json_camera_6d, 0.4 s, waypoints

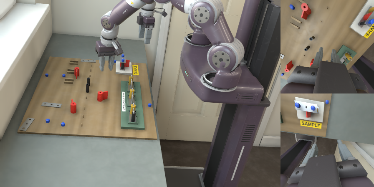R 21 -280 1652, -11 85 51, -38 -51 77, 68. L -149 -116 1419, -15 77 62, 92 -13 38, 29. Base. Camera 759, 11 -85 -52
{"right": {"position": [0.021, -0.280, 1.652], "rotation": [-0.919, 0.111, -0.378, -0.379, -0.508, 0.774], "gripper": 0.068}, "left": {"position": [-0.149, -0.116, 1.419], "rotation": [-0.369, -0.625, 0.688, 0.918, -0.127, 0.376], "gripper": 0.029}, "base": [0.000, 0.000, 0.000]}

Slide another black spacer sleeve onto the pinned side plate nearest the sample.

{"right": {"position": [0.021, -0.280, 1.652], "rotation": [-0.919, 0.111, -0.377, -0.379, -0.508, 0.774], "gripper": 0.068}, "left": {"position": [-0.216, -0.105, 1.415], "rotation": [-0.502, -0.650, 0.570, 0.840, -0.208, 0.502], "gripper": 0.029}, "base": [0.000, 0.000, 0.000]}
